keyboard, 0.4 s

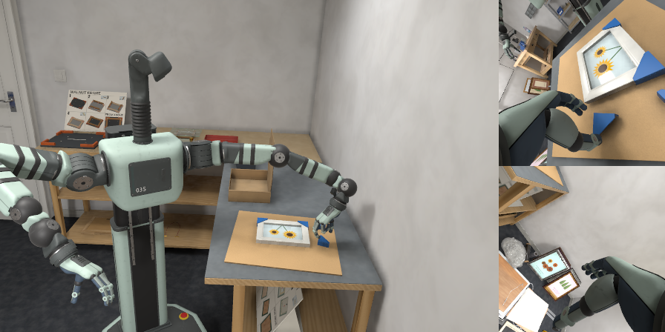R -356 671 717, 14 94 -33, 98 -18 -10, 81, tips 13 -10 103, 18 89 104, 3 90 105, -11 90 102. L 330 768 1222, 14 99 5, 90 -15 40, 45, tips 12 -10 105, 20 -68 105, 6 -68 105, -8 -34 56. Base. Camera 831, 2 38 92, 100 -5 0

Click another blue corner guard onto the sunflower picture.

L> d3 w1 j1
